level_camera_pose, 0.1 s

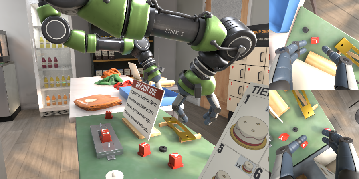R 169 199 532, 14 93 35, 98 -7 -20, 41, tips 0 -30 145, 12 29 147, -12 29 147. L 77 231 894, 4 98 20, 66 13 -74, 42, tips 0 30 145, 12 -29 147, -12 -29 147. Base. Camera 328, 0 21 98, 100 2 0
R542550383514593535598493480041t500500500i500500500m500500500 L519558474504598520566513426042t500500500i500500500m500500500 B500500500

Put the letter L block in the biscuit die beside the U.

R542550383522591534591493458041 L519566476501598520574512434042
